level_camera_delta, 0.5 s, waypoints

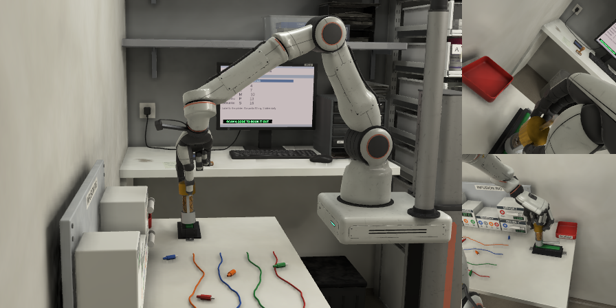R -126 421 1747, 2 100 1, -21 0 98, 42, tips 21 34 177, 33 97 178, 9 96 177, -14 61 79, -31 59 72. Camera 1460, 0 18 98, 100 -1 0

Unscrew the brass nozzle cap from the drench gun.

R502499499498406501487t500502500i500500500m500500500r500500500l501500500
